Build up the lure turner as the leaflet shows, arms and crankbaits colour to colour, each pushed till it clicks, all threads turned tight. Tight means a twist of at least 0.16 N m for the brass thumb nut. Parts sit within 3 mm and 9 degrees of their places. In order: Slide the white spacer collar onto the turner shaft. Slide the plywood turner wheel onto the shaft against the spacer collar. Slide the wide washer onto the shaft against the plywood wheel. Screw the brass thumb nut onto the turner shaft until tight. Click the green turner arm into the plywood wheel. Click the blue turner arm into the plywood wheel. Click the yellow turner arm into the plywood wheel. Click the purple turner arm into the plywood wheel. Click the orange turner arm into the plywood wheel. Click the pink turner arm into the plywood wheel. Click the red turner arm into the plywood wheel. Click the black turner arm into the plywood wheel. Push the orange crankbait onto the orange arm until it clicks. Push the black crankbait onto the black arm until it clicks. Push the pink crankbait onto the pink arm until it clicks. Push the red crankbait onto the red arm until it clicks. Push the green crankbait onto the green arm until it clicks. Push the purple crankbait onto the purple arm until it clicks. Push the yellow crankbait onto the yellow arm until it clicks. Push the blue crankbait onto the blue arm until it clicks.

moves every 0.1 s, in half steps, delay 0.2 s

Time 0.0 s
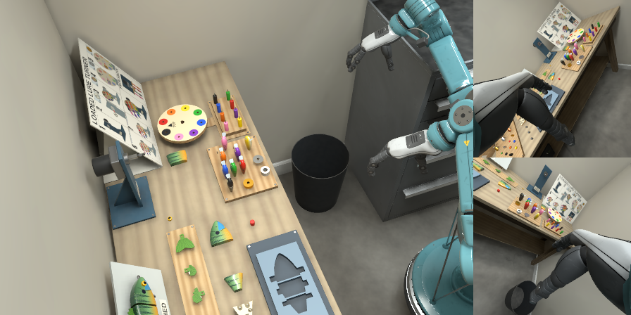C551 R585733522500600500400500510096t515488623i521606624m504606625e642733563 L581722419500600500600500490096t515512623i521394624m504394625e609712354

hold
R500496500 L500496500
R503490500e493496498 L503490500e494496505
R504480499e490490498 L504480499e492492506
R504470499e492482496 L504470499e495482507
R503460500501500502500e495472494 L503462500e498474507
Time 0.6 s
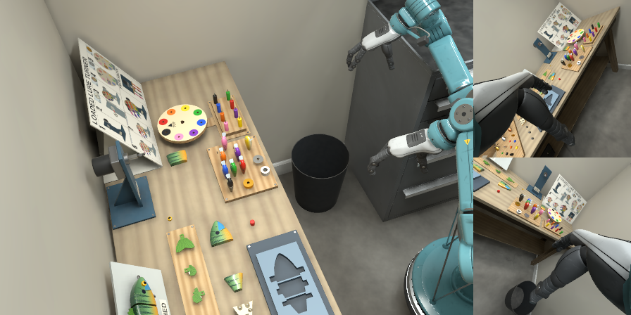C551 R586731522500600500400500510096t515488623i521606624m504606625e641732563 L582720419500600500600500490096t515512623i521394624m504394625e608711355

R503454500e497464493 L503454500501500502500e502466509
R502448499e497460490 L503446500e504464512
R500450500e497460490 L502450499e504464512
R500452500500500500500e500460490 L500454500e508462509
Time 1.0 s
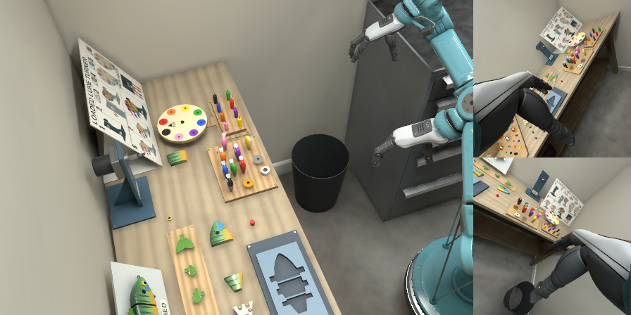C551 R587721522499600501400499510096t515488623i521606624m504606625e640725561 L583710419499600501600501490096t515512623i521394624m504394625e608705357

R500456500e502462493 L500456500498500501500e509462505
R502456499e505460493 L500456500e509460505
R500456500e505460493 L500456500e511460504
R500456500e505460493 L500456500e511462504
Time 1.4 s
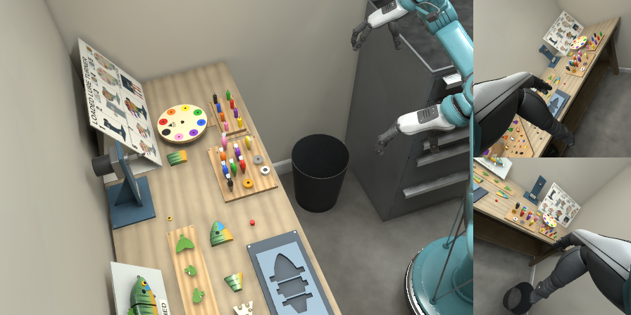C551 R587711521499600500400499510096t515488623i521606624m504606625e640716559 L583701419499600500600501490096t515512623i521394624m504394625e610697358

R500458500e505462493 L500458500e508464504
R500458500e505460493 L500458500e508462504
R500456500e505458493 L500456500e511460504
R498456501e505460493 L500456500e511462504
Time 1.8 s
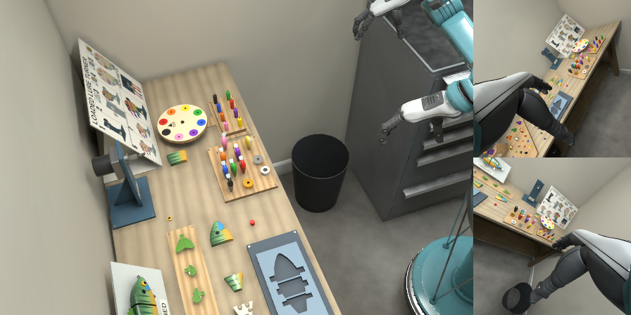C551 R587702521499600500400499509096t515488623i521606624m504606625e641708557 L583691419499600500600501490096t515512623i521394624m504394625e612688359

R498460501e505462493 L498460501e508464504
R497458500e504462492 L498458501e508462504
R499456498e504460492 L500456500e509460505
R500458500e505462493 L499458498e508464504
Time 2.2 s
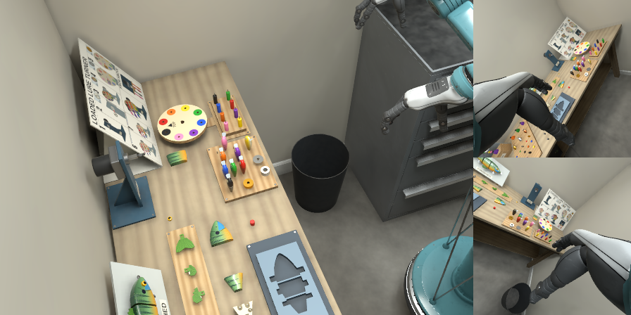C551 R586693522499600500400499510096t515488623i521606624m504606625e642699556 L583682419499600500600501490096t515512623i521394624m504394625e614680360

R500460500e502464493 L497460500e507464505
R498460501e502462493 L498460501e507462505
R499456498e504458492 L500456500e508460504
R500456500e504458492 L500456500e507460505
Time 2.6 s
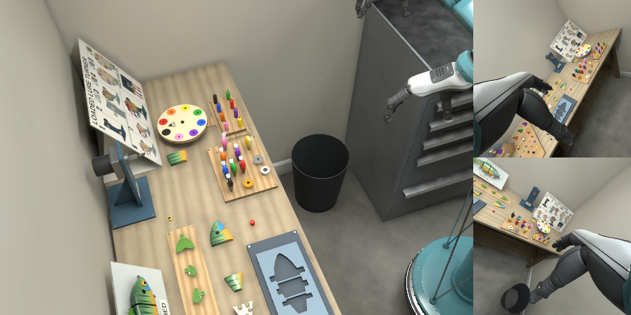C551 R586684522499600500400499510096t515488623i521606624m504606625e642691554 L582674419499600500600501490096t515512623i521394624m504394625e616672361

R498456501e501460492 L497456500e508460507
R497460500e501464492 L496460501e507462505
R497462500e498464491 L498460501502500499500e507462505
R497460500e498464491 L498460501e507462505
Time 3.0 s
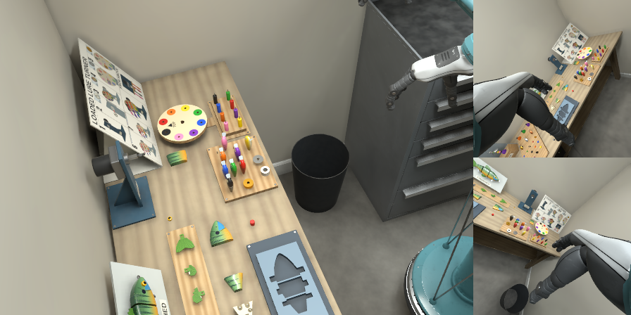C551 R586675522499600500400499509096t515488623i521606624m504606625e643682552 L582664419499600500600501490096t515512623i521394624m504394625e617664362

R498466501499500498500e499466493 L497466500500500500500e504466502
R497474500e503470497 L497476500e502470499
R497484500 L497484500e502478499
L497492500e500492500
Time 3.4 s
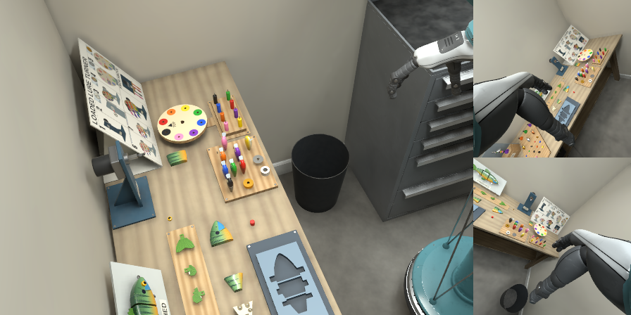C551 R586668522500600500400500509096t515488623i521606624m504606625e643675551 L582657419500600500600500490096t515512623i521394624m504394625e618657363

R498498501
hold
hold
hold
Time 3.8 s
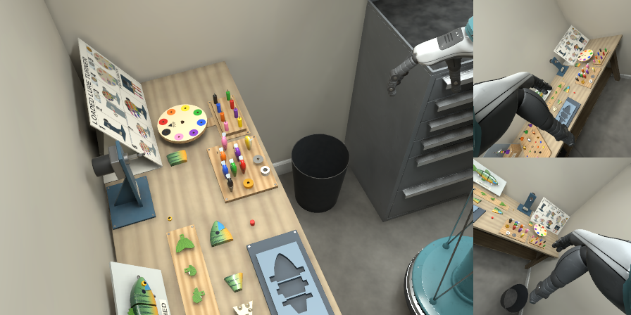C551 R585667522500600500400500510096t515488623i521606624m504606625e643674551 L581657419500600500600500490096t515512623i521394624m504394625e618656363

B501499501
B505497503
L498500501499500498500 B512494506
B521491509
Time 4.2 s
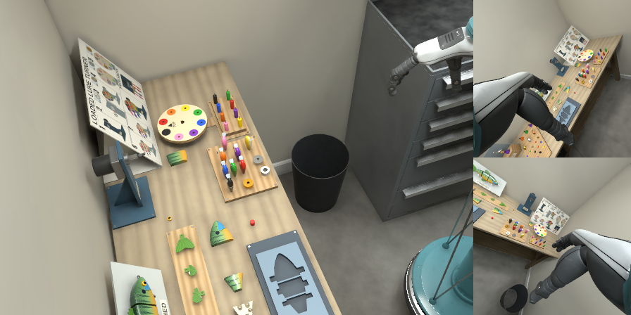C551 R585667522500600500400500509096t515488623i521606624m504606625e642674551 L581656419499600500600501491096t515512623i521394624m504394625e618656363

B528487513
R496502501 B535483516
B541481519
B546479522
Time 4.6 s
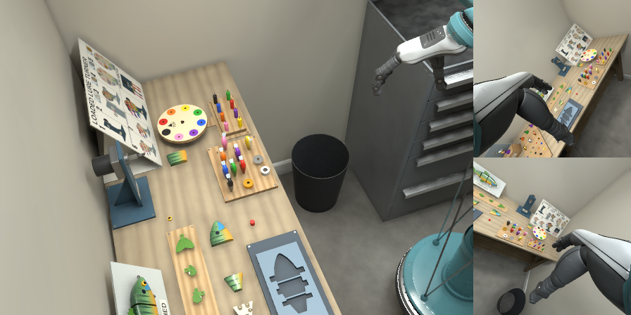C551 R571667524500600500400500506096t515488623i521606624m504606625e627674556 L571657421500600500600500494096t515512623i521394624m504394625e610656367

B551476525
B555474527
L498500501 B559473528
B562472529
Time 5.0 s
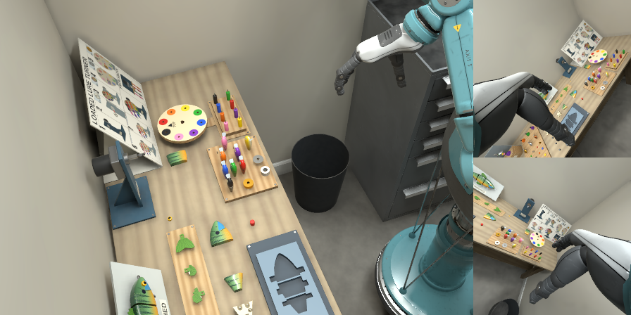C551 R544667526500600500400500498096t515488623i521606624m504606625e597674562 L551656423500600500600500502096t515512623i521394624m504394625e594656372

B563471530
B564470531
B564470531
B563471530
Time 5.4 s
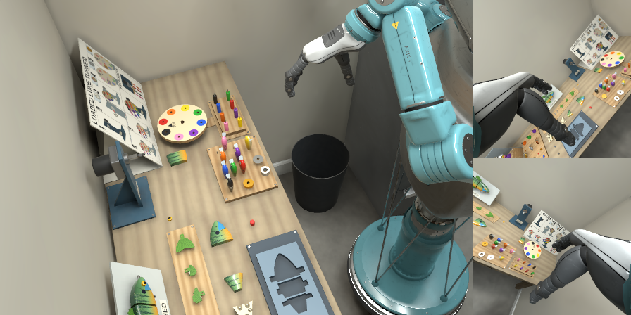C551 R509667526500600500401500489096t515488623i521606624m504606625e560674567 L526657425500600500599500511096t515512623i521394624m504394625e574656378

B561472529
B559473528
B555475526
B550477524
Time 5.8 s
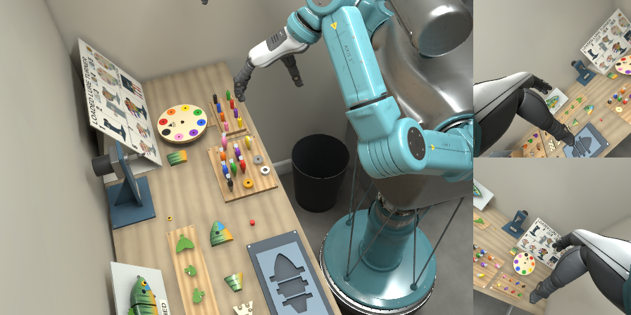C551 R476667524500600500402500480096t515488623i521606624m504606625e523674569 L502657424500600500598500520096t515512623i521394624m504394625e554656382

B545479522
B540481519
B533484516
B526488513
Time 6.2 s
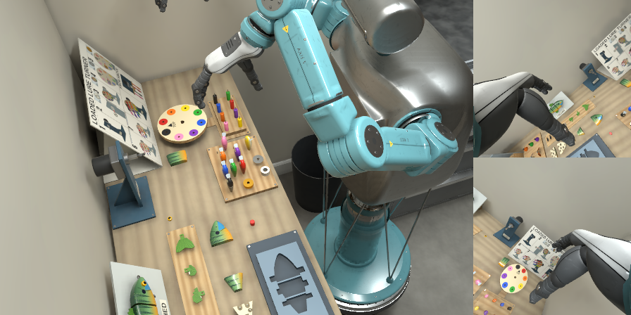C551 R451667520500600500404500474096t515488623i521606624m504606625e495674567 L484657422500600500596500526096t515512623i521394624m504394625e538656383

B519491510
B512494506
hold
hold
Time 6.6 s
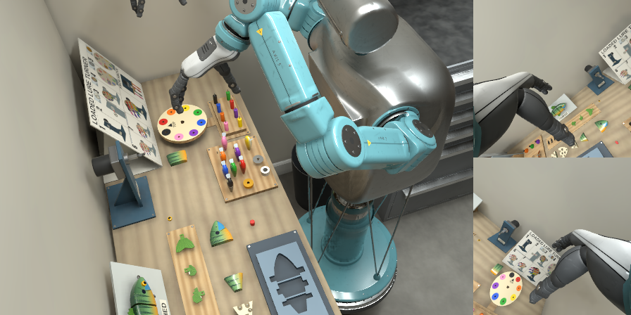C551 R440667517500600500404500471096t515488623i521606624m504606625e482674566 L476657420500600500596500529096t515512623i521394624m504394625e532656383

hold
hold
hold
hold
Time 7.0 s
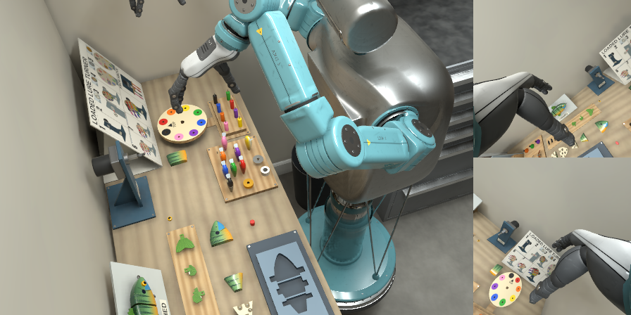C551 R441667517500600500404500471096t515488623i521606624m504606625e482674566 L476656420500600500596500529096t515512623i521394624m504394625e532656383

hold
hold
hold
Ri501500500
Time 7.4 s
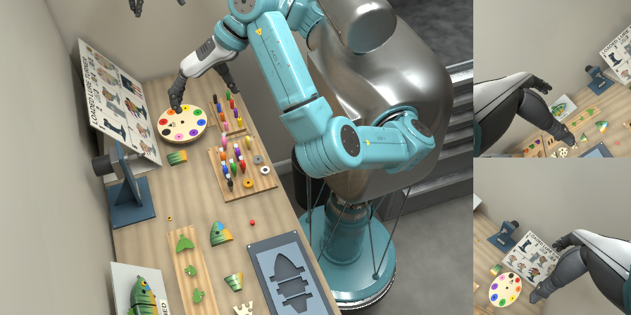C551 R440667517500600500404500471096t515488623i521606624m504606625e482674566 L476657420500600500596500529096t515512623i521394624m504394625e532656383

Ri502500500m501500500
Rm502500500
Rm502500500
Ri501500500
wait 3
R508510494500490500500t500505501i500492501m500494500e504504512 L495522491499506506500e509514472
R517522486500480500500t500510501i500486501m500489500e509508524 L492546483499512514500e523526446
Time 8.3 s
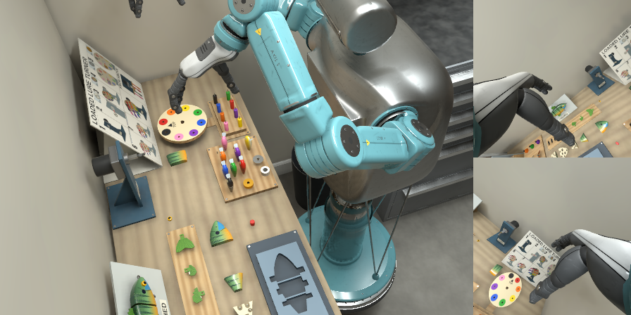C551 R440667517500600500404500471096t515488623i524605624m506606625e482674566 L476657420500600500596500529096t515512623i521394624m504394625e532656383

R528534480500470500500t500512501i500486500m500488500e515512534 L490568472499518518500e537540421
R532540476500462500500t500513500i500489500m500488500e519512539 L488584466500522523500e540560413
R537548473500454500500t500512500i500488500m500488500e517518540 L483602463499526527500e542586409
R542554469499450498500t500512500i500487500m500488500 L480614460498528530500e542612412
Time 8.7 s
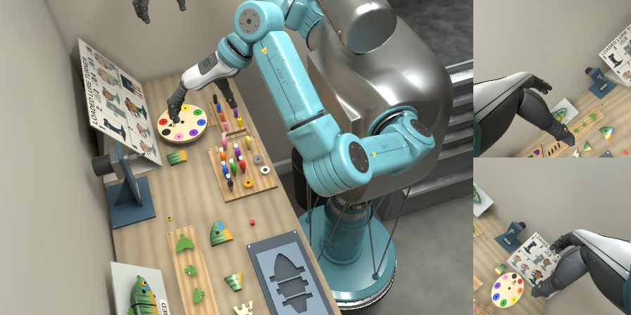C551 R444672514500600500410500456078t515499624i524590625m506595625e485676573 L474667416490599499597510520096t515512623i521394624m504394625e538664369

R545558466499446498500t500513500i500488500m500488500 L482620458500528528500e554616420
R545560466499446498500t500511500i500495500m500489500 L482622458499526527500
R546560468500446500500t500503500i500497500m500495500 L483620463499524524500
R546558468500444500500t500502500m500496500 L485612469499522521500
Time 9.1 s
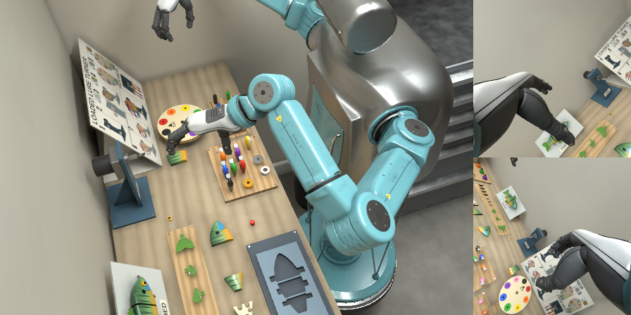C551 R453684507500600500433500426048t515514624i524576625m506580625e486684578 L469691408470595502595530501096t515512623i521394624m504394625e549687353

R545558466499444498500i500498500 L487600472499518518500
R546560465499446498500t501512498i500493499m500493498 L487588474500516516500
R546562465500446500500t500501500i500499500m500499500 L491576479500514513500
R546564465500446500500t499500500i500502500 L491564482500510510500
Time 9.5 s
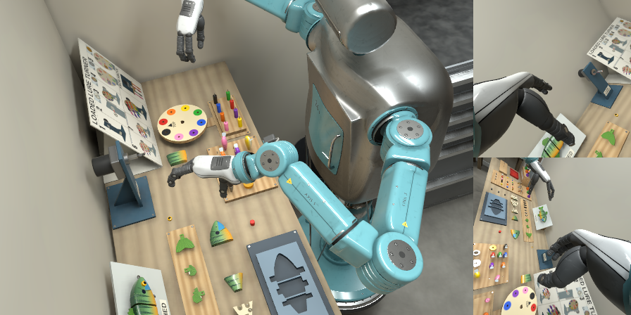C551 R463696500500600500467500406041t515518624i524574625m506574625e485691579 L465713402456590507589544487096t515512623i521394624m504394625e561702347

R548570464502446499500t499496501 L494548487499508508500
R549576463502444499500t500499500 L494534489499506506500
R553580460499444498500 L497518493501502504500e512500498
R555584460499446498500 L497510497
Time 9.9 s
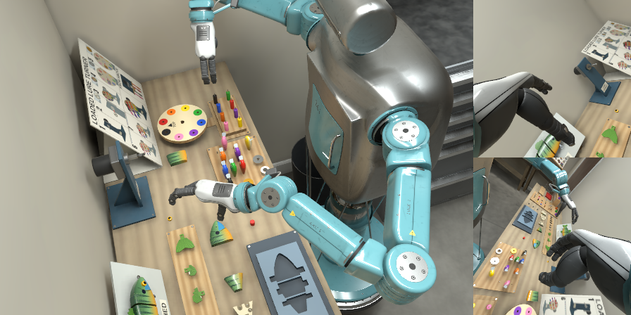C551 R473710493499600501506501400039t515520624i524574625m506573625e482699576 L464725398451586510584550480096t515512623i521394624m504394625e566707346

R557588459500446500500
R556590458500446500500
R554590459500446500500
R555590460500446500500
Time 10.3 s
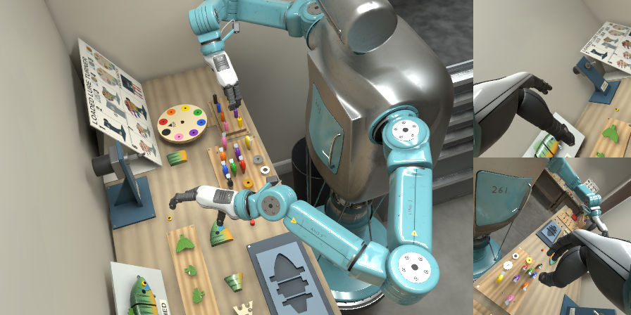C551 R485728484500600500544500410039t515520624i524574625m506573625e479709568 L463727398450586510583551480096t515512623i521394624m504394625e567706346

R554586462500448500500
R549580463500452500500
R543576468500456500500
R537572473500464500500
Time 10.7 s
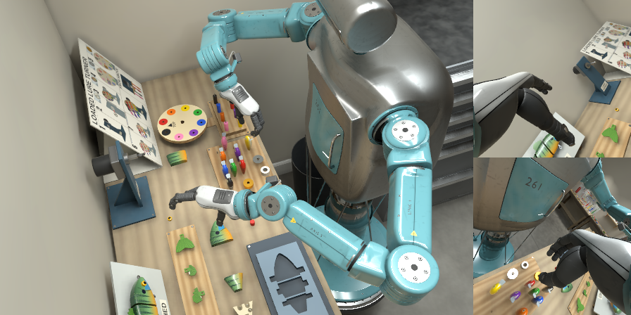C551 R496746476500600500575500433039t515520624i524574625m506573625e476720556 L463727398450586510583551480096t515512623i521394624m504394625e567706346

R526566481500476500500e502530470
R512558490500486500500
R505546496
R502534499
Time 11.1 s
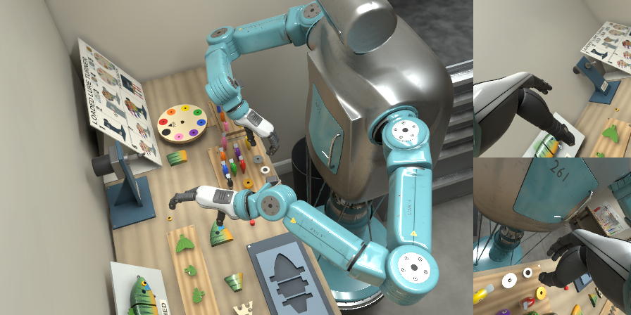C551 R503761471500600500588500452039t515520624i524574625m506573625e477727548 L463727398450586510583551480096t515512623i521394624m504394625e567707345

R500522500
R498510501
hold
hold
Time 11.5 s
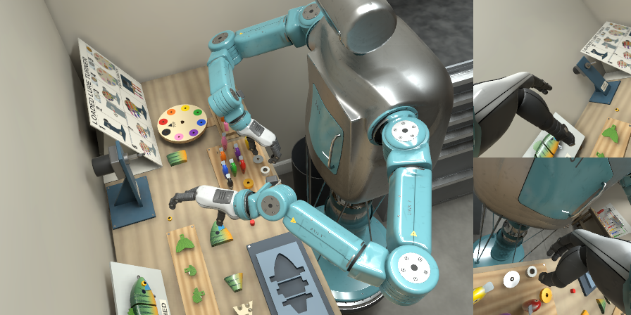C551 R503768471500600500589500454039t515520624i524574625m506573625e478730549 L463727398450586510583551480096t515512623i521394624m504394625e567707346

hold
R501512502
R501526502
R501538502
R501544502
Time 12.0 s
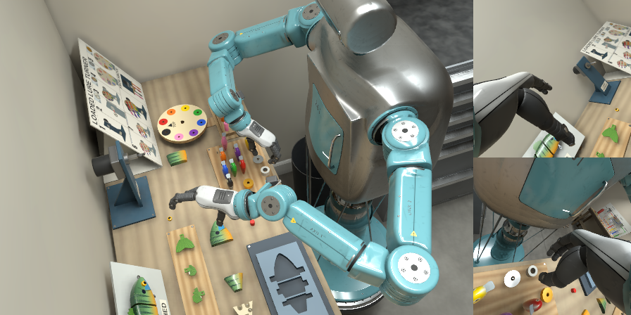C551 R503769471500600500589500453039t515520624i524574625m506573625e478731549 L463727398450586510583551480096t515512623i521394624m504394625e567707345

R501548502
R500544500
R500538500
R500532500
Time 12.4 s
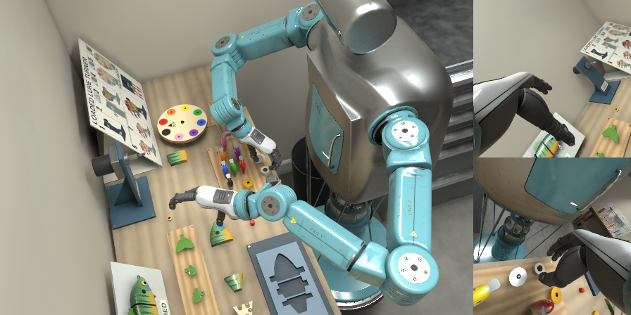C551 R503779471500600500588500453039t515520624i524574625m506573625e481735550 L463727398450586510583551480096t515512623i521394624m504394625e567707346

R500524500
R500516500
R500508500
R500504500
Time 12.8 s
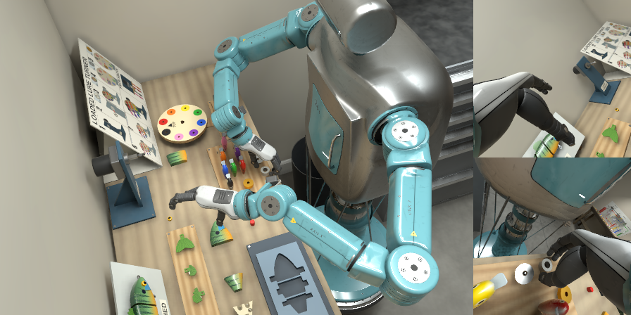C551 R503785471500600500589500453039t515520624i524574625m506573625e482737550 L463727398450586510583551480096t515512623i521394624m504394625e567707346

hold
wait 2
Rt500505500i500495500m500495500
hold
Ri500495500m500495500
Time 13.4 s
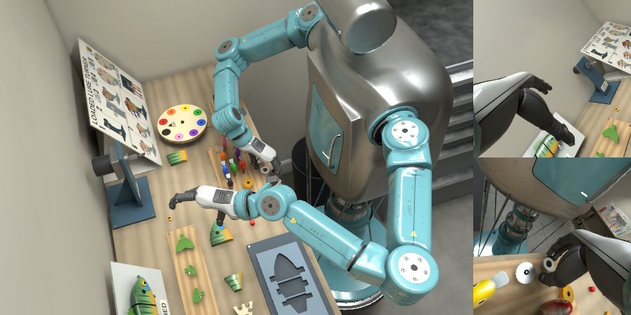C551 R503785471500600500588500453039t515520624i524574625m506573625e482738550 L463727398450586510583551480096t515512623i521394624m504394625e567707346

Rt500504500i500495500m500495500
Ri500495500m500495500
Rt500503500i500495500m500495500
Rt500504500i500495500m500495500
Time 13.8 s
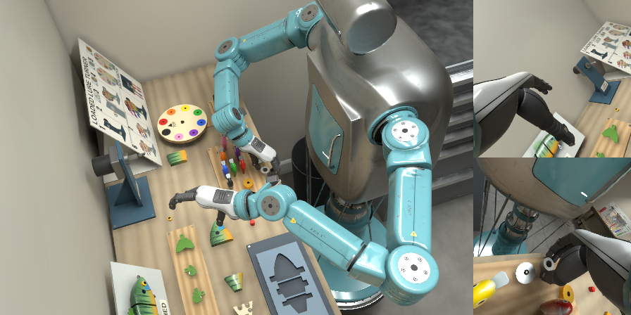C551 R503785471500600500588500453026t515526624i524567625m506566625e482738550 L463727398450586510583551480096t515512623i521394624m504394625e567707346

Rt500499500i500495500m501500500
Rt500504499i500499499m500498499
Rt501510498i499498499m500496498
Rt501513497i499497499m500495498
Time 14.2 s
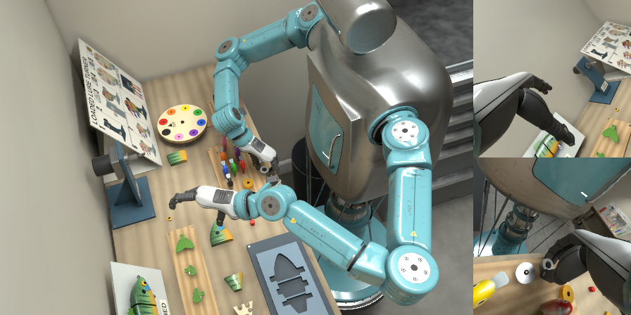C551 R503785471500600500588500453023t515525625i524563626m507564626e482738550 L463727398450586510583551480096t515512623i521394624m504394625e567707346

Ri499496499
R500492500t501512497i499493498m500493497
R500476500
R493456498498502504500
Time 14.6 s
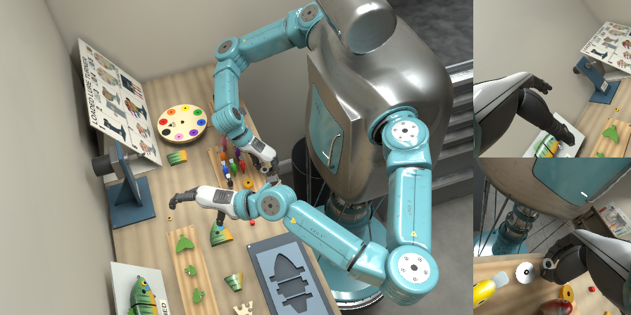C551 R503785471500600500588500453021t516528624i524564625m507563625e482738550 L463727398450586510583551480096t515512623i521394624m504394625e567707346

R482440494496506511500m499493498
R470426491494508521500t501513497e479454506
R454416488488512530500
R442418485483514537500
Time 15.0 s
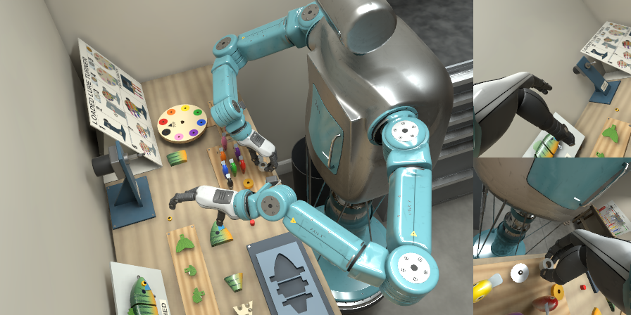C551 R501775470494600498587504451020t516528624i524563625m506563625e479731550 L463727398450586510583551480096t515512623i521394624m504394625e567707346

R433432487480518542500
R428450491477518544500
R424464492474518547500
R424474492474516547500
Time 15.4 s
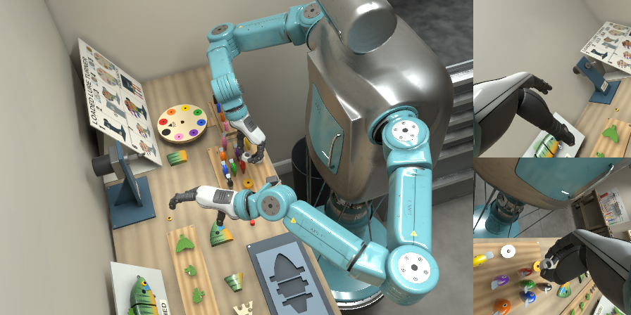C551 R487760467467594489577520440020t516528624i524563625m506563626e477723555 L463727398450586510583551480096t515512623i521394624m504394625e567706346

R424478492474516547500
R425480494472516545500
R425480494470514545500
R422480493468512546500
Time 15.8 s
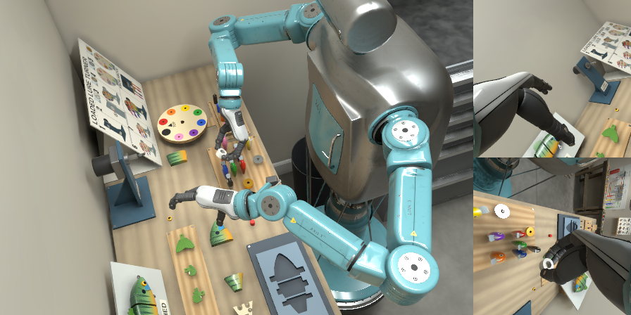C551 R470753465436574478561531427020t516528624i524563625m506563626e479723561 L463727398450586511583551480096t515512623i521394624m504394625e567706346

R421482492468512546500
R424482492468510544500
R427484492469508541500
R430486493472506538500
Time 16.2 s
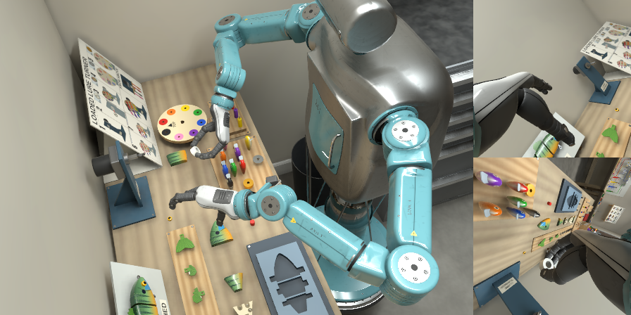C551 R453748463415544472543530415020t516528624i524563625m506563626e484729567 L463727398450586510583551480096t515512623i521394624m504394625e567706346

R431490491475506536500
R436492490478504530500
R440496489482502525500
R447498489485502517500
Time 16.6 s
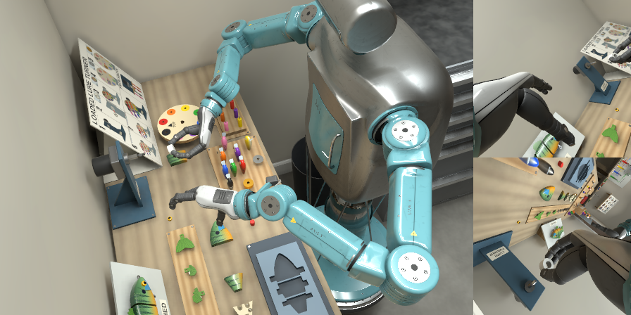C551 R438744462406514470532522408020t516528624i524563625m506563626e489737567 L463727398450586510583551480096t515512623i521394624m504394625e567706346

R460500489492502509500
R472500491497502505500
R486500496
R494500499498500501500
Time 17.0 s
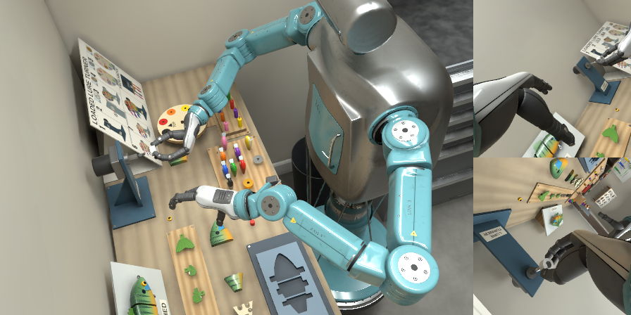C551 R428743459404501471529518406020t516528624i524563625m506563626e489741563 L463727398450586510583551480096t515512623i521394624m504394625e567706346

hold
hold
hold
R499502498
